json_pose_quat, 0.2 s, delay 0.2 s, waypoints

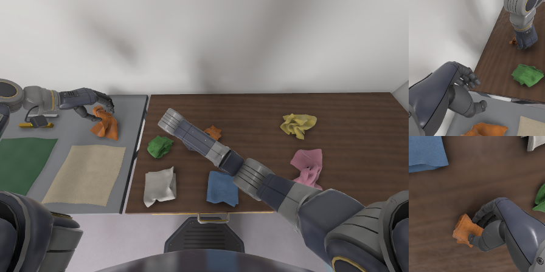R 489 -3 843, 52 -70 -49, -30 40 -87, 24, tips 15 27 124, 21 66 125, 4 66 125, -12 66 122, -27 68 110. L 496 364 1000, 15 -19 -97, -61 76 -24, 36, tips 15 -21 124, 21 -72 125, 4 -72 125, -12 -72 122, -28 -74 109. Base. Head 0 57. Camera 103 2 1470, 54 0 -84, 0 -100 0
{"right": {"position": [0.489, -0.003, 0.843], "rotation": [0.157, -0.272, 0.820, -0.478], "gripper": 0.024, "thumb": [0.015, 0.027, 0.124], "index": [0.021, 0.066, 0.125], "middle": [0.004, 0.066, 0.125], "ring": [-0.012, 0.066, 0.122], "little": [-0.027, 0.068, 0.110]}, "left": {"position": [0.496, 0.364, 1.000], "rotation": [0.040, -0.331, 0.936, -0.114], "gripper": 0.036, "thumb": [0.015, -0.021, 0.124], "index": [0.021, -0.072, 0.125], "middle": [0.004, -0.072, 0.125], "ring": [-0.012, -0.072, 0.122], "little": [-0.028, -0.074, 0.109]}, "base": [0.000, 0.000, 0.000], "head": [-0.001, 1.001]}

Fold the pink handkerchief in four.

{"right": {"position": [0.486, 0.000, 0.843], "rotation": [0.154, -0.274, 0.825, -0.469], "gripper": 0.023, "index": [0.022, 0.066, 0.125], "middle": [0.004, 0.066, 0.126]}, "left": {"index": [0.021, -0.071, 0.125], "ring": [-0.012, -0.073, 0.122], "little": [-0.027, -0.074, 0.109]}, "base": [-0.001, 0.000, 0.000]}
